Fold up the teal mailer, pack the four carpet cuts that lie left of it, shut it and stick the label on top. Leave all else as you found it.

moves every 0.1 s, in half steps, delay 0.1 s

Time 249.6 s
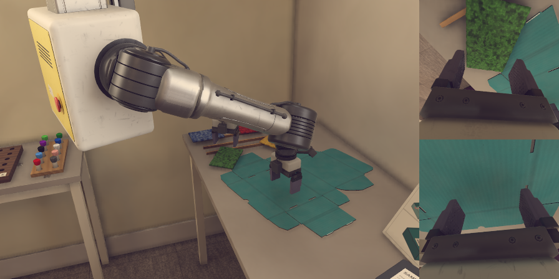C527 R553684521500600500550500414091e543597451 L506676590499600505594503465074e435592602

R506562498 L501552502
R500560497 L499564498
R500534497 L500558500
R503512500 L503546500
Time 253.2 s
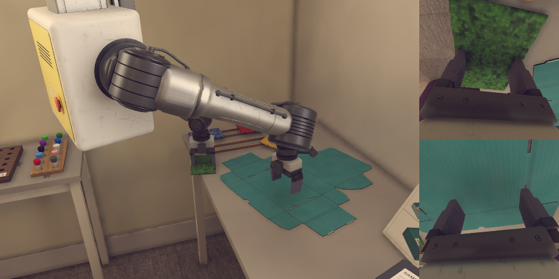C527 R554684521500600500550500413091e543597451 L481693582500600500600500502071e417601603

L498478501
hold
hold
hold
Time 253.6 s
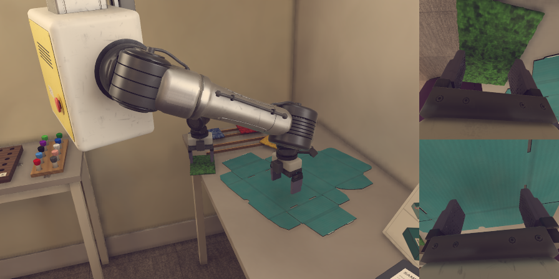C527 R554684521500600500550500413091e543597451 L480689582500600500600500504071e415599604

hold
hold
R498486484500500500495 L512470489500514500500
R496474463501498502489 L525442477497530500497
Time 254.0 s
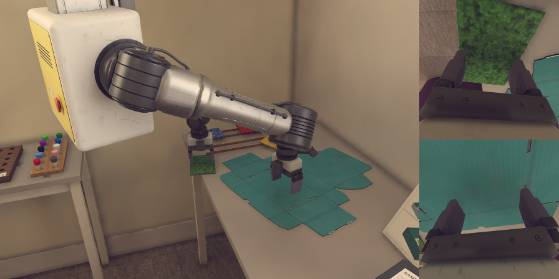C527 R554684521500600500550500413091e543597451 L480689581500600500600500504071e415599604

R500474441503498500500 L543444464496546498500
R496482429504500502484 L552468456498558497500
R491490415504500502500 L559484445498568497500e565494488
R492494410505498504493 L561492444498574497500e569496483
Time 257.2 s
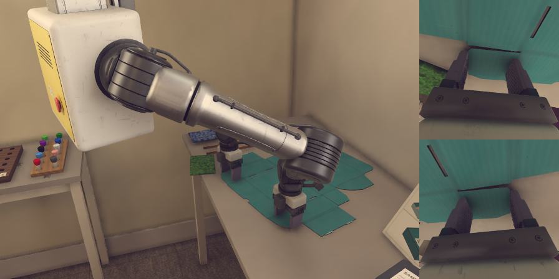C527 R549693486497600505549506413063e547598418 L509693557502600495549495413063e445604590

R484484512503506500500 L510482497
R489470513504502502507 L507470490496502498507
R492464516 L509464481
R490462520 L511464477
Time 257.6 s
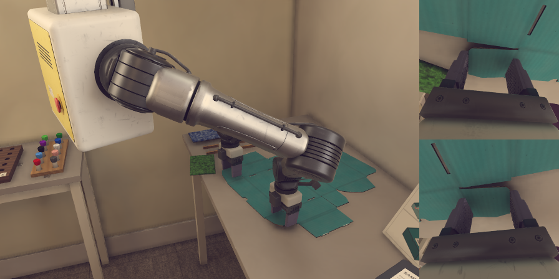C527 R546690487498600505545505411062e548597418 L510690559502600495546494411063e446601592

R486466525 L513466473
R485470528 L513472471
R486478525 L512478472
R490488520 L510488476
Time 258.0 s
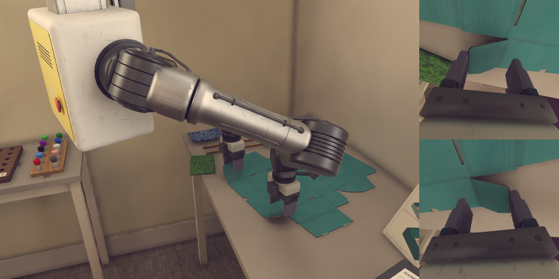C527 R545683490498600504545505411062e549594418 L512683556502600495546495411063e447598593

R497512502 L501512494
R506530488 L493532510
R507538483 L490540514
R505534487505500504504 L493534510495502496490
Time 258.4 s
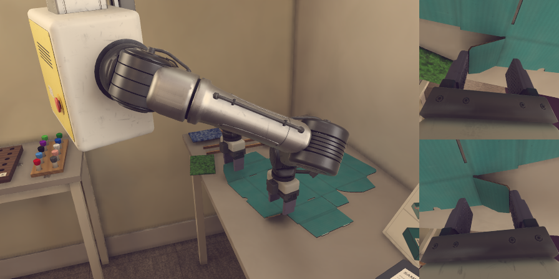C527 R545682490498600504545505411062e549594418 L512682556502600495546495411063e447599593

R508528484511500505500 L492528513491500494500e483508504
R510520480515500507500 L488520518487500492500
R507510485511500505500 L490510514489500495495
L496502508
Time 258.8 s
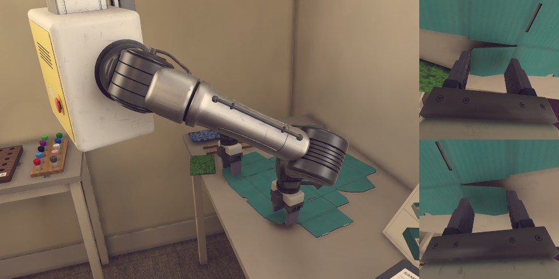C527 R547689486495599511545512412056e548597414 L509689560505599490545488412053e443601594

R500498500 L501500502499500498500
hold
hold
hold
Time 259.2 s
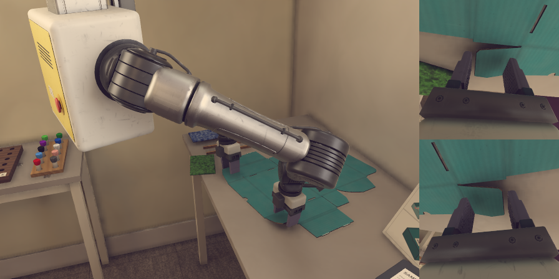C527 R547689485494599512545514412056e547597412 L509690561507599488545486412053e442601594

hold
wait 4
R500502500
hold
hold
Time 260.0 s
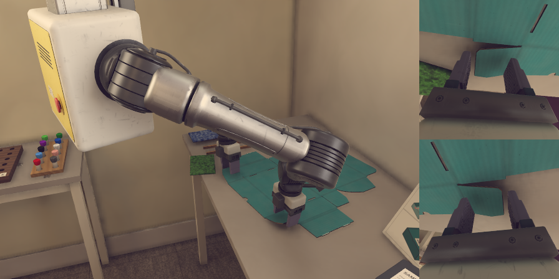C527 R547690485494599512545514412056e547597412 L509690561507599488545486412056e442601594

hold
R504508495517500510491e497500478 L499506506483500493491
R506514491533500518489e491506460 L498512511467500484489
R506514491527502513500 L495514511473500487500
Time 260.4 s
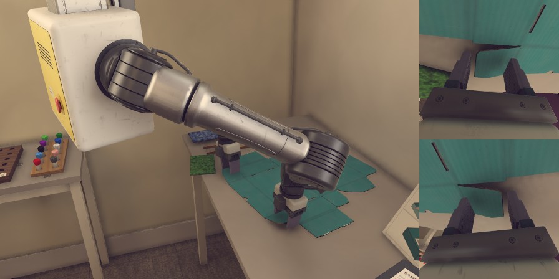C527 R548690485491598517545519413056e547597411 L509690561508598483544481412056e440602595

R500508500513500505500 L500510500488500494500
R495504511 L507504493
R493502517503500500491 L508500484499500498493
R491490519504500502500 L508488484496502498500
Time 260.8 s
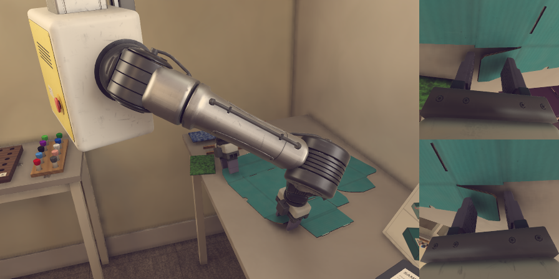C527 R548692484486595528543532415046e546598407 L509692562514595472543468416045e436604595

R492474516 L507474485
R487454527 L513456473496500498500
R480446541 L521448460499500498500
R472452554 L529452447
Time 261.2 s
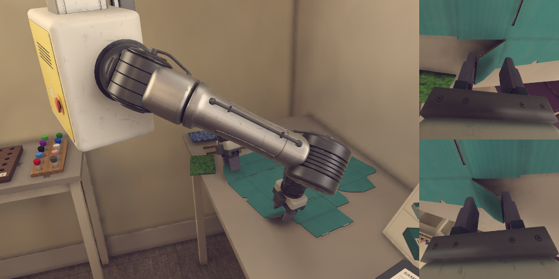C527 R545685489485594530543534416040e547597407 L511685557515594469543466416040e437603596

R469466564 L533466437e540490484
R466484566 L533486432e544500476
R468504562501500502495e498512556 L532502438500500500495e541512468
R473526551504500502500 L524526448496500498500e529524465
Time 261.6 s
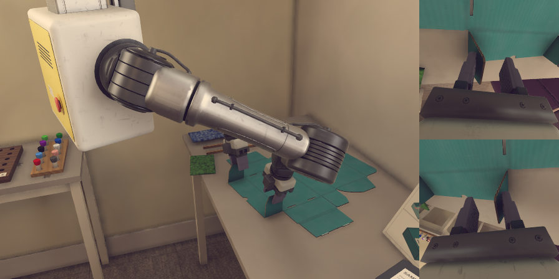C527 R539680502485594530542534416040e548596415 L518680544515594470542466416040e444601593

R481542538507500503500 L517542461493500497500
R485548523 L510548473494500499500
R489542515503500500500 L507542483
R496526508 L506526491499500498500
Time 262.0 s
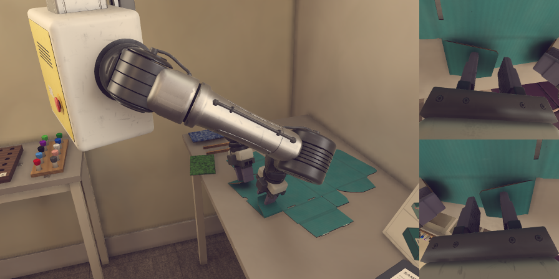C527 R535688510483593533542537417035e545602424 L522688536516593467542463417035e449607585

hold
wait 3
R500500500
R497500500 L499500498 B501499501
R495500496 L495500496 B502499501
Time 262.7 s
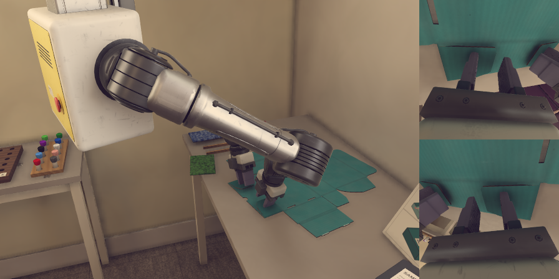C527 R535690510483593533542537417035e544604426 L522690536517593466542463417035e450608583

R493502493500502500500 L493500493 B504499502
R490502493 L491502491500502500500 B506498503
R487500489 L489502491 B508498505
R486500488500502500500 L487500489500502500500 B509498505
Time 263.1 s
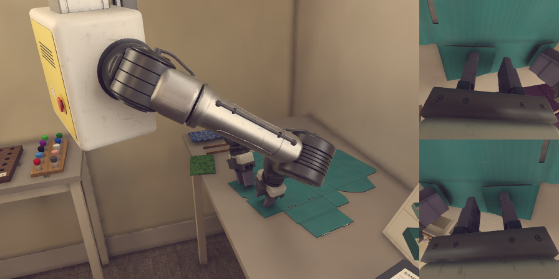C527 R535690510484593533542537417035e546604425 L522690535517593467542463417035e450609584

R483502487 L486500490500502500500 B510497506
R482500486501502502500 L483502487500502500500 B511496506
R480500485501504502500 L482502486500504500500 B512496507
R478502483500504500500 L481502484 B513496507
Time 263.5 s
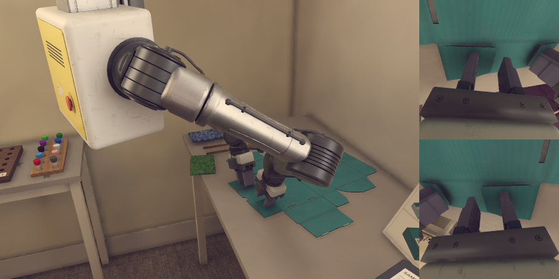C527 R535690510483593533542537417035e550605426 L522690536517593467542463417035e451609586

R477502482 L480500482500504500500 B514495508
R476502480500502500500e500502486 L479502481 B515495509
R476500480500504500500 L479502481499504498500 B515495509
R474500481500504500500 L478502483e493498505 B515494509
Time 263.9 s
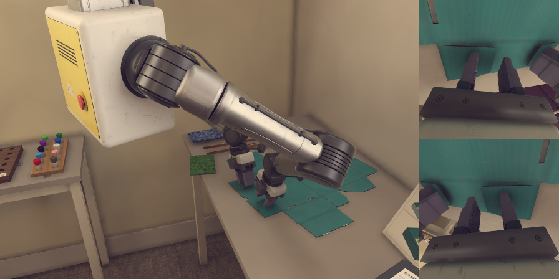C527 R535690510483593533542537417035e557605426 L522690536517593467542463417035e452610589

R473502480500504500500 L476502480500504500500e493498505 B516494509
R473502480 L476500480 B516495509
R473500483500502500500 L476502483498504501500 B516494509
R473500483500504500500 L476502483498504501500 B516494509
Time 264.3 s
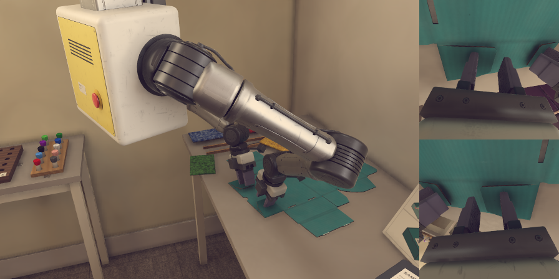C527 R535690510483593533542537417035e564607427 L523690536517593467542463417035e454610592

R473500480 L477502482500504500500 B515494509
R474502484501504502500 L478500483 B515494509
R474502481 L479502481500504500500 B514494508
R477500485500502500500 L480502485 B513494508
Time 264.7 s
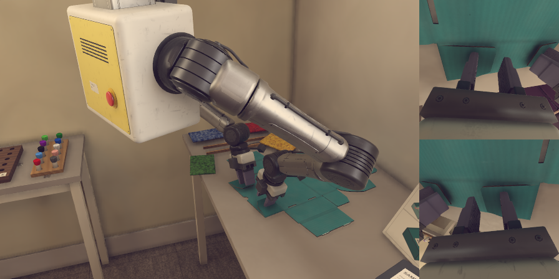C527 R535690511483593533542537417035e570609428 L523690536517593467542463417035e455611595

R478502483500502500500 L481502487 B513495508
R478502486500504500500 L481502487500502500500 B512495507
R480500490 L483502490500504500500 B510495506
R483502487500502500500 L485502489 B509496505
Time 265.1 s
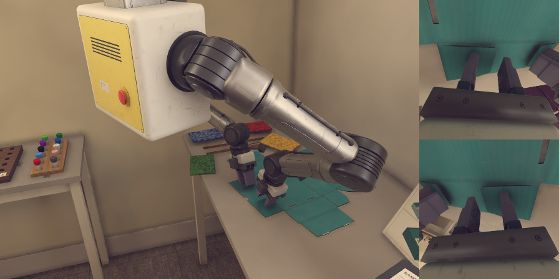C527 R536690511483593533542537417035e575611429 L523690536517593467543463417035e457612596

R486502490e499502496 L487502489 B508497505
R488500494500502500500e499500498 L489500491500502500500 B507497504
R491500494 L491500494 B506497503
R492502496 L494502495 B504498502
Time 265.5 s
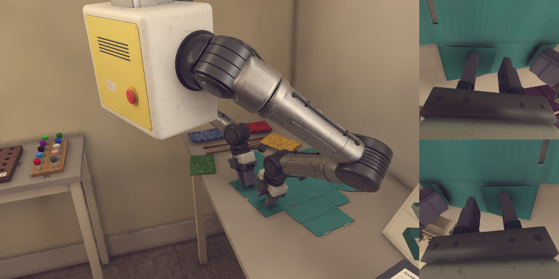C527 R536690511483593533542537417035e579612431 L523690536517593467542463417035e457612597

L498502497 B502499502
R497500500
hold
hold
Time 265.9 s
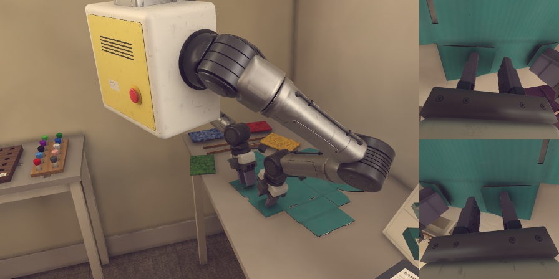C527 R536690511483593533542537417035e580612431 L523690536517593467542463417035e457612597

R504458482489500495500 L487458517511500505500
R513416463480502490506 L477416533520502510506
R531408458476502487500 L484406550524502513500
R545426460476500487512e535444490 L494424561521500512512
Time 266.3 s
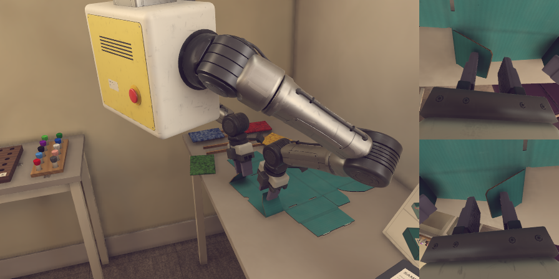C527 R538679506488596525543528414035e583608429 L520679541513596476543473414036e457608601

R564448466480500490500e533442488 L511446571520500510500
R582466474484500492506 L528466581516500508506e518452522
R597490485487500495500 L548492584512500506500e526466509
R606510498490500497503 L562510586508500504503e530480498
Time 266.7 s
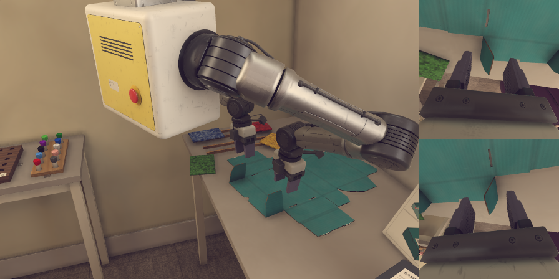C527 R550670500494599513545514412053e589597426 L522669554506599488545486412053e459597607

R606524510493500497500 L571524579505500504500e540496487
R604532519 L578532575504500502500e548504478
R602538526498500497500 L582538567e556512468
R603542530498500497504 L585542564503500500504e563516457
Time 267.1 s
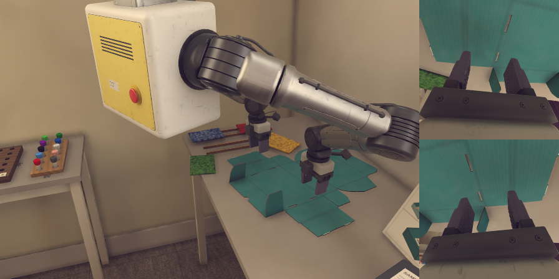C527 R575675502496600507545508411056e592592427 L539675573503600492545491411056e467595605

R602544533 L586546562e571522444
R595542530 L582544557e571522437
R559526517 L552528534502500499500
R519510506
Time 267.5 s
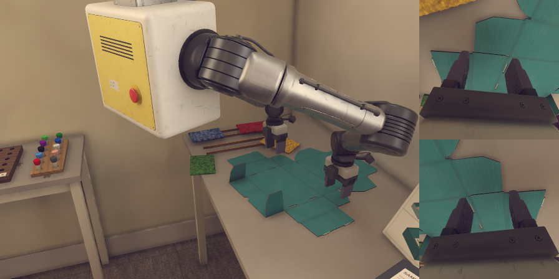C527 R596683508497600506545507411060e591594435 L557683585503600493545492411060e481599594

L498502501
hold
R500506500 L503506500
R503532505 L504532502
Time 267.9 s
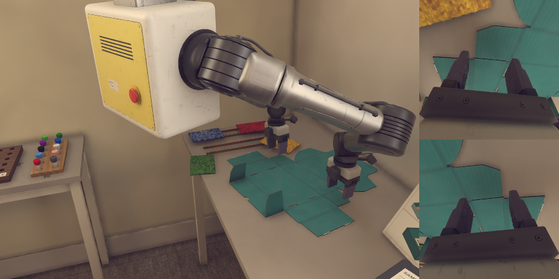C527 R596684509497600507545507411060e591595437 L557684586503600493545493411060e483600592

R503558508 L504558502
R500552507 L501552502
R499528506 L503528498
R498510511 L507510493
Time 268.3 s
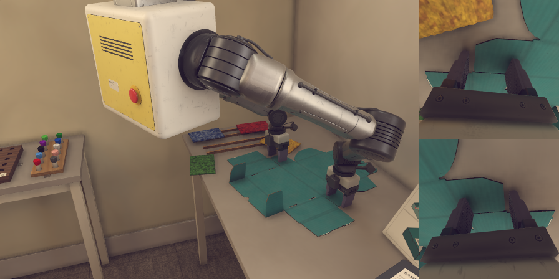C527 R596694510497600506545507411060e588600441 L558693586503600493545492411060e486605585

R493502515 L510504486
R491502519 L510502483
R493502515 L507502483
R496500508 L505500487
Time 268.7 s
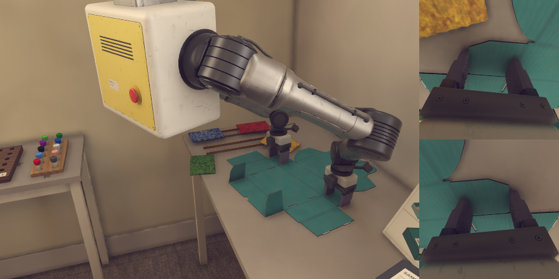C527 R596694512497600505545506411062e588601443 L559694585502600495546494411062e488606583

R496498508 L505498487
R496494508 L505494487
R496488508 L505488487
R495476511 L506478488
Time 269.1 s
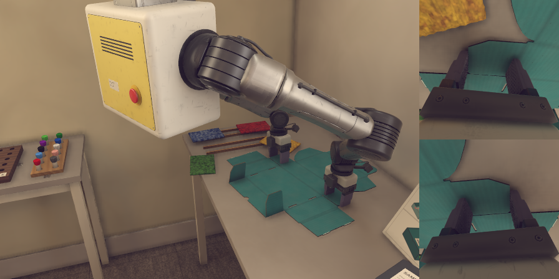C527 R596694512497600505545506411063e588601443 L559694585502600495545494411063e488605584

R494468512 L508470487
R492464516 L509464481
R491462521 L511462477
R489464525 L511466475e504480512
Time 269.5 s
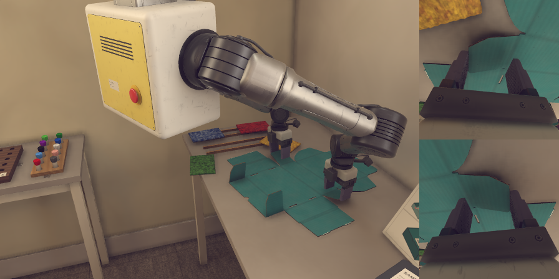C527 R595687513498600505545506411063e589598442 L560687584502600495545494411063e486603587

R484470526 L512472472
R486478525 L512480472
R488490521 L508490477
R497510502e501500504 L500510493
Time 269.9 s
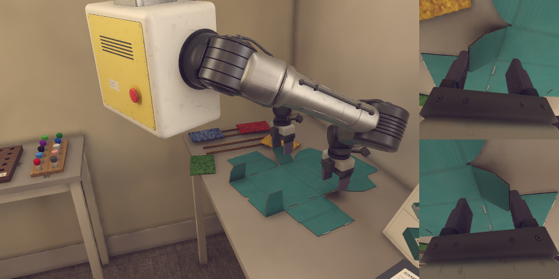C527 R594681517498600505545505411063e590596443 L561681580502600495545495411063e487599589

R503530488504500502500 L491530509
R506538484 L490540514
R505534487504500502493 L491536511496500498494
R506526484511500505500 L489528513491500494500
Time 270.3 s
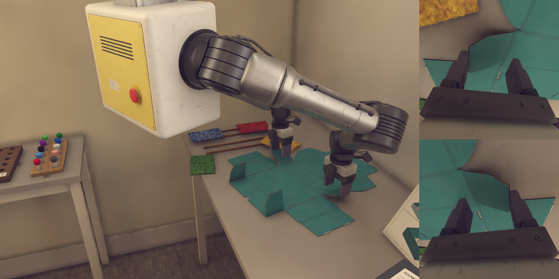C527 R595686514498600505545505411062e590596442 L560686584502600495545494411062e487601588

R509520479516500508500 L488520518485500493500
R507512483512500506500 L490512514488500494500
hold
R501498502
